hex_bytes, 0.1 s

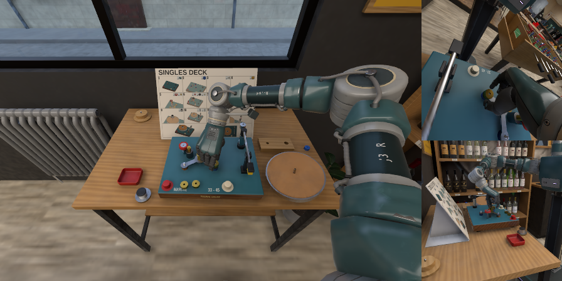R 12 463 348, 1 100 -1, -38 0 -93, 19, tips 15 24 124, 15 71 126, 6 44 74, -10 40 66, -21 39 60. Base. Camera 1346, 0 71 70, 100 0 0

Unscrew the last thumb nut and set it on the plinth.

800800800800800800CE5800800800800800800800800800800800800800800800800800800
